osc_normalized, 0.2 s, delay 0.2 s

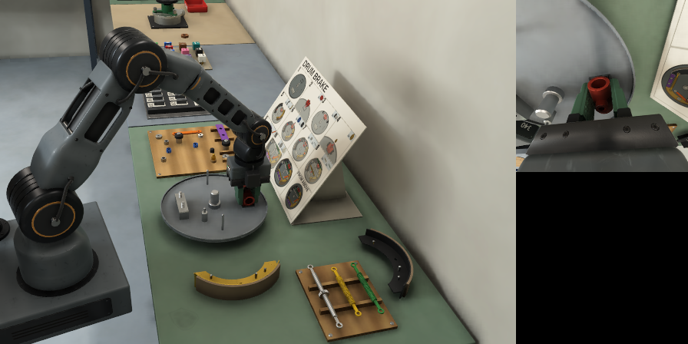R 514 57 45, -1 -1 -100, 98 -19 -1, 28. Base. Camera 35 -845 807, 40 72 -56, 89 -45 7

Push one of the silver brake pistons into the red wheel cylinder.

[0.002, 0.001, 0.034, -0.001, 0.009, 0.000, 0.09, 0.000, 0.000, 0.001]
